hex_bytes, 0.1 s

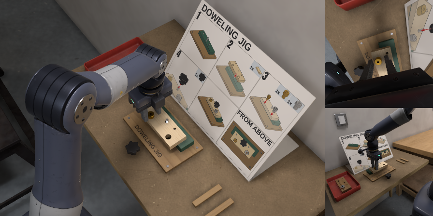R -34 988 678, 0 100 1, 82 0 58, 34. Base. Camera 1055, 0 82 58, 100 0 0

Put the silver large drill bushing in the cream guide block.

8008008008008008009A9800800800
